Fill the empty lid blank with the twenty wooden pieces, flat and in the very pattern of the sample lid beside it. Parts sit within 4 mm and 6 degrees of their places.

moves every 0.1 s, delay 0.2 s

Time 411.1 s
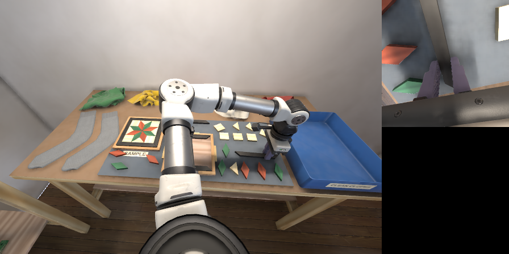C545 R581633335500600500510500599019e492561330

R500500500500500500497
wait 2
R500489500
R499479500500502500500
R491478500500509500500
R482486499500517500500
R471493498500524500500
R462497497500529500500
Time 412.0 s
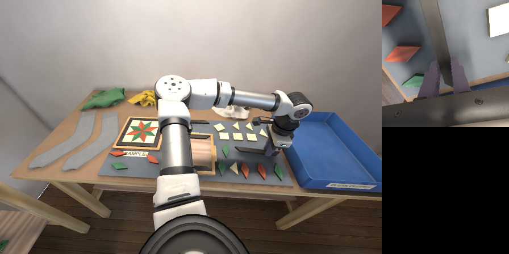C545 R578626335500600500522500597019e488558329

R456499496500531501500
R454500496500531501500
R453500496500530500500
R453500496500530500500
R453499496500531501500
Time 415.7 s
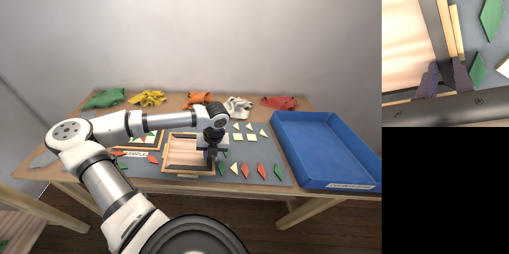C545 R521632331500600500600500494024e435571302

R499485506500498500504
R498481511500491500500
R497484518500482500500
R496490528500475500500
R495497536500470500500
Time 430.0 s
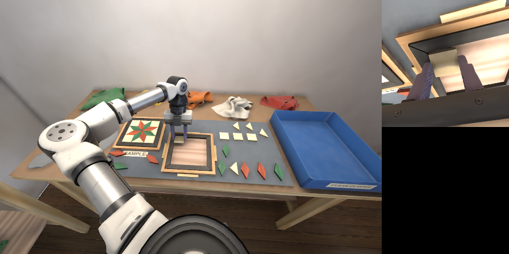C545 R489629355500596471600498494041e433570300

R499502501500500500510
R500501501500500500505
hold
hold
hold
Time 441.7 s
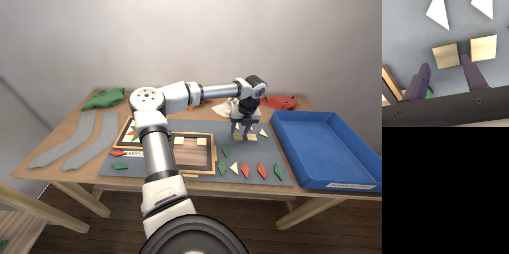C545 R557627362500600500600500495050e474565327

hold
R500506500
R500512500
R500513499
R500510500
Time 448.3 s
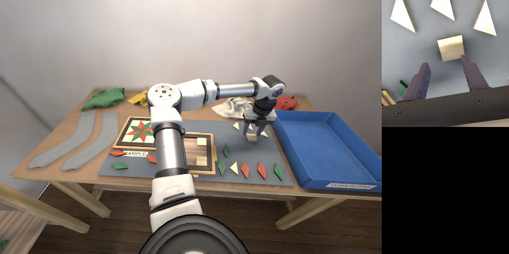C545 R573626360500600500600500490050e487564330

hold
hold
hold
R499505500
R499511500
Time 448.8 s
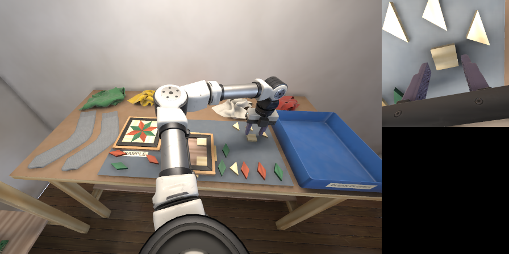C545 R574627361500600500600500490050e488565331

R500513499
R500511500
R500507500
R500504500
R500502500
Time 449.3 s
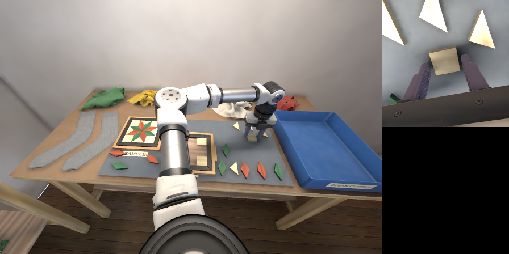C545 R574632361500600501600500490050e488568331

hold
R500500500500500500488
R500500500
hold
hold
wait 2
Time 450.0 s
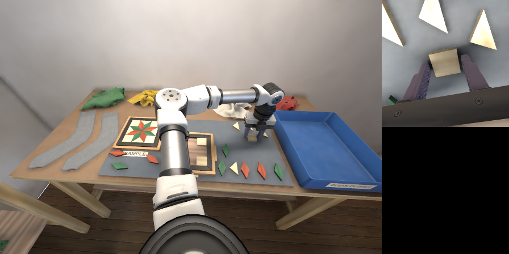C545 R574633361500600501600500490041e488568331

hold
hold
R500490500
R498480499
R489479496
R478486492
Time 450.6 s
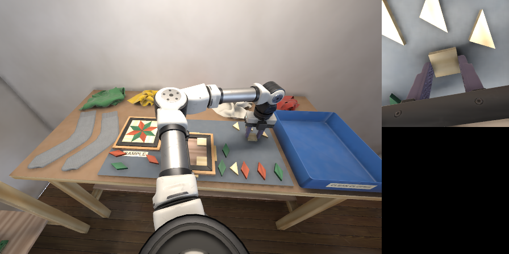C545 R573629361500600501600500490041e488566331

R464493487
R453497483
R446499481499499500500
R443499479
R442500479
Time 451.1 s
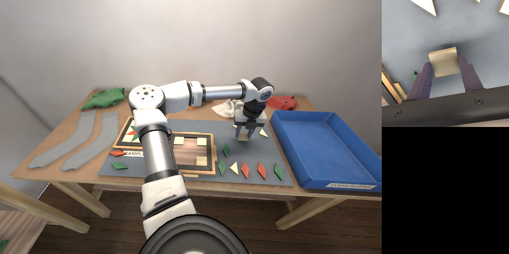C545 R554625354501600501600500491041e468563324

R442500479500499501500
R442500479
R442500478500499500500
R442500478
R442500479
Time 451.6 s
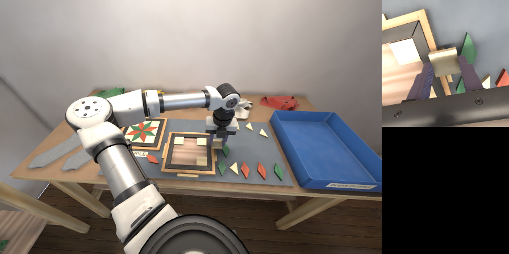C545 R524625343500600501600500492041e441562306

R443500480499499501500
R446500481
R453502483
R461505486
R474507490500499500500
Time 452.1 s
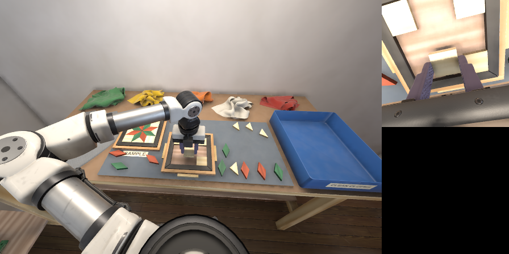C545 R493626332500600500600500493041e422563280

R485507494
R494505498
hold
hold
hold
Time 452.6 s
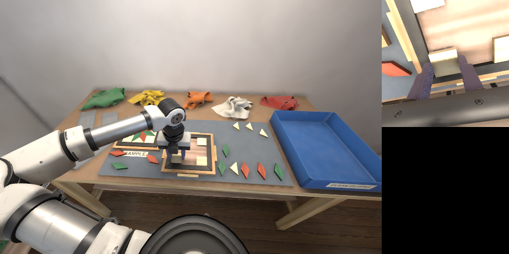C545 R487628330500600500600500494041e418566272

R500501500
R500503500
R500504500
R500505500
R499504498
R498503497
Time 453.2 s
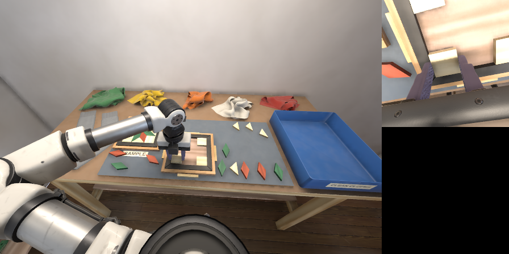C545 R487630330500600500600500494041e418566272

R498502498
R499502499500500500510
R499501500500500500505
hold
hold
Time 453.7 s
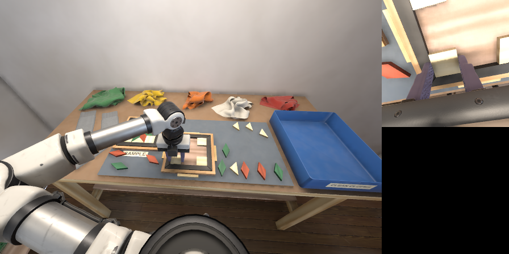C545 R487631329500600500600500494041e417567271

hold
hold
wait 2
R504492500
R508485499500500501487
R516485497
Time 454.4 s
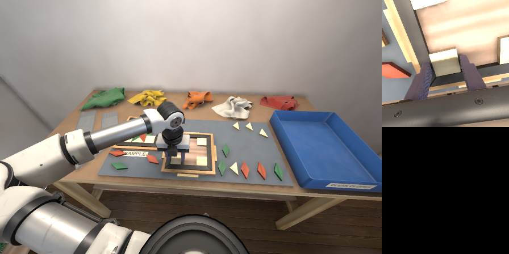C545 R487631329500600500600500494046e418566271

R526489496
R540494494
R552498493500501499500
R560500492
R563500491
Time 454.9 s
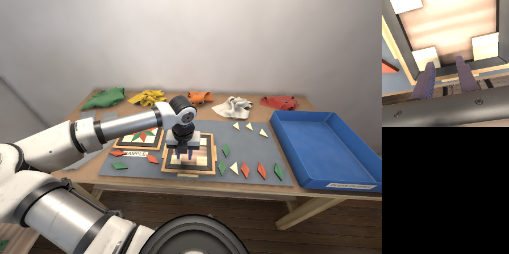C545 R504625327499600500600501494033e424561284

R564500491
R561501491
R553503493499501499500
R543505494
R529506496
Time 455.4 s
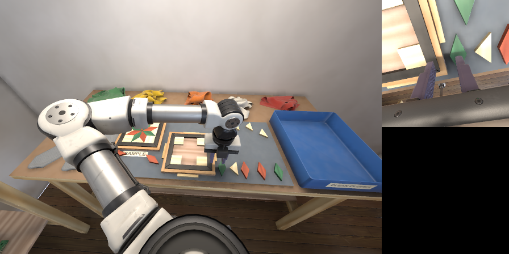C545 R535625322499600500600501493033e446558310

R516507497
R507505499
hold
hold
hold
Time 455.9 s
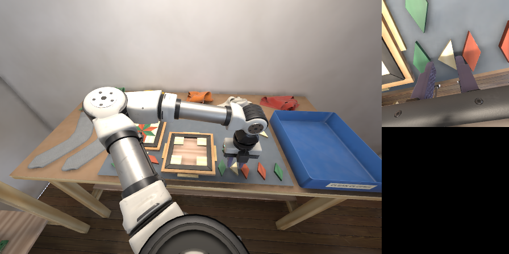C545 R544628321500600500600500493033e454559316

R500506500
R500511500
R500513500
R500510500
R500507500
R500504500
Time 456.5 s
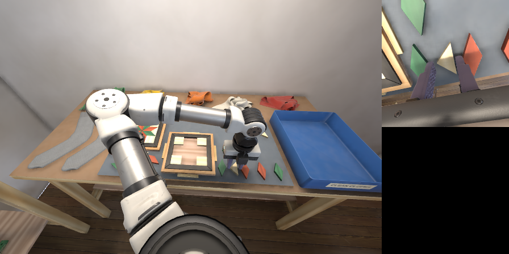C545 R544632321500600500600500493033e454561317

R500502500
hold
hold
R501500500501500500493
hold
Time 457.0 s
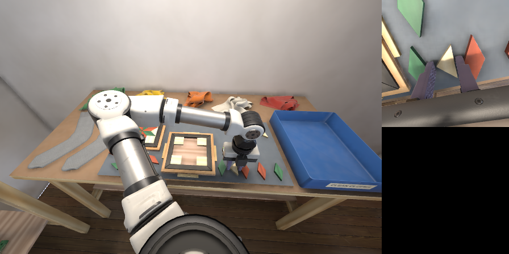C545 R544634321500600500600500493033e454561317

hold
hold
hold
hold
R499490500500500500497
R498480501
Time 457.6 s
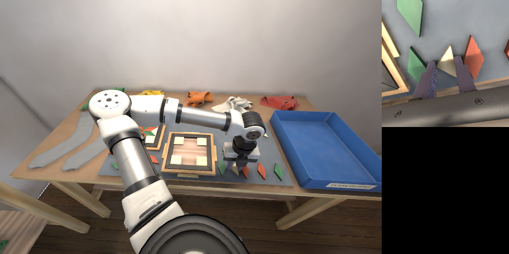C545 R544633321500600501600500492028e455561317

R491478505
R483483511
R472491519
R463497525
R458500528
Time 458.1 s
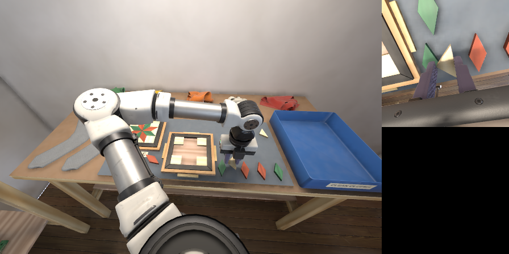C545 R537625325500600501600500492028e448558311

R459500527
R464502524
R470505520
R480507513
R488508508
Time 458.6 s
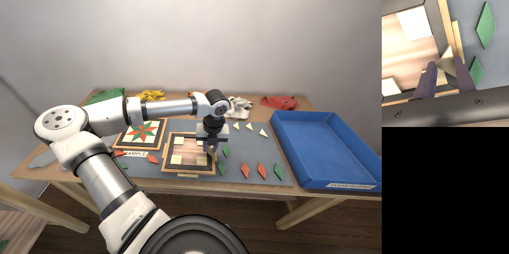C545 R517626339501600500600499492028e435562300

R495505503
hold
hold
R500500500
hold
R500502500
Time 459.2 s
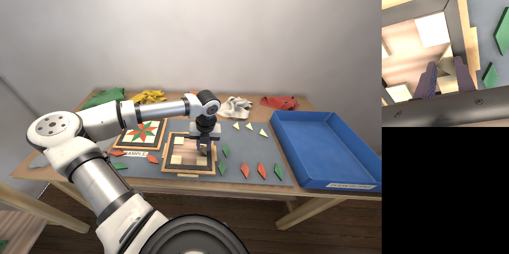C545 R515628340500600501600500492028e434563299

R501503500
R501504500
R501504500
R501504500
R501504500
hold
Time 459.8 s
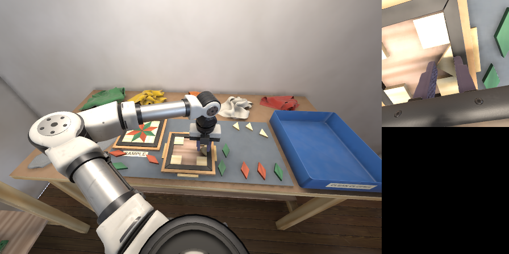C545 R515630340500600500600500492028e434564300

hold
hold
R500501500
R500502500
hold
hold
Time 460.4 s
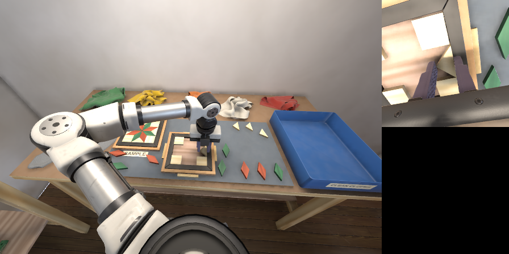C545 R515631340500600501600500493028e434564300

hold
R500500500500500500505
hold
hold
hold
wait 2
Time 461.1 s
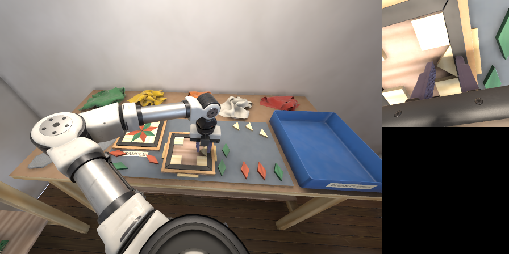C545 R515631340500600501600500492033e434564300

R503493502
R506485504500500500504
R514483509
R522486515
R534492523500499501500
R543497529
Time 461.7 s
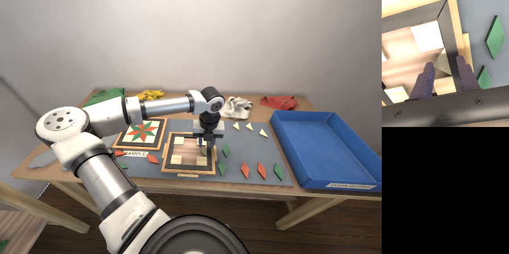C545 R521625344500600501600500492037e439561304

R551500532500498500500
R554501534
R555501535
R554501536500499500500
R553501536
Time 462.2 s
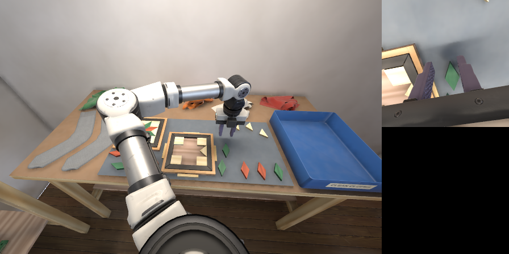C545 R546624360500600500600500495037e464562323

R552502534501498500500
R545504529
R536506524
R524507517
R514508510
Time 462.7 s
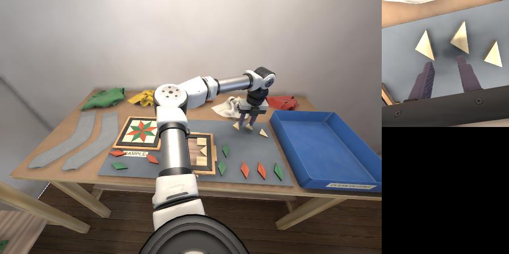C545 R571625376500600500600500497037e492566331

R505506505
hold
R499500500500499500500
hold
R500500500
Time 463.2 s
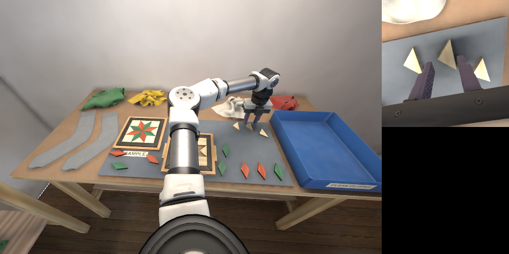C545 R575627379500600501600500497037e497567332

R500501500
R500505500
R500510500500500499500
R500512500
R500511500
R501507500
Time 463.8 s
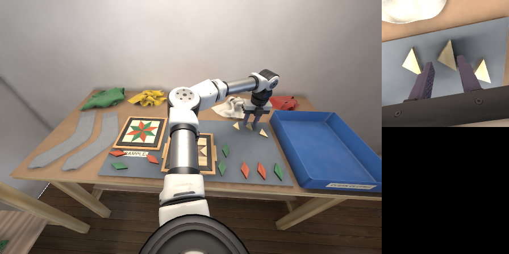C545 R575630378501600500600499498037e496569332

R500504500
R500502500
hold
R500500500500500500489
R500500500
